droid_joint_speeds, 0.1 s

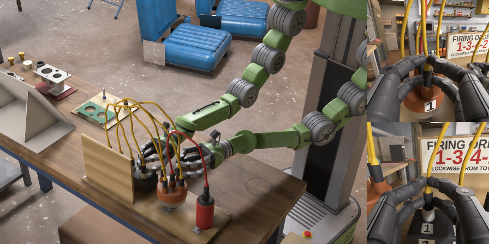R joints 0 31 11 52 92 -19 9, 848 -127 109, 96 28 6, 28 -96 0, 0, tips 18 -7 147, 18 6 147, -18 12 145, -18 -12 145. L joints -19 19 27 57 -39 -16 133, 802 -6 151, 99 -16 5, -16 -99 -4, 0, tips 18 6 147, 18 -10 148, -18 -12 145, -18 12 145. Torso joints 586. Base. Camera 1597 846 1192, -55 -58 -60, -73 68 1

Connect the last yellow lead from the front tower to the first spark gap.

[0.00, 0.09, -0.23, 0.14, 0.24, 0.00, -0.31, 1.00, 0.000, 0.000, 0.000, 0.000, 0.000, 0.000, 0.000, 0.000, 0.000, 0.000, 0.000, 0.000, -0.01, -0.02, 0.00, 0.03, 0.00, -0.01, 0.00, 1.00, 0.000, 0.000, 0.000, 0.000, 0.000, 0.000, 0.000, 0.000, 0.000, 0.000, 0.000, 0.000, 0.003, 0.000, 0.000, 0.00]
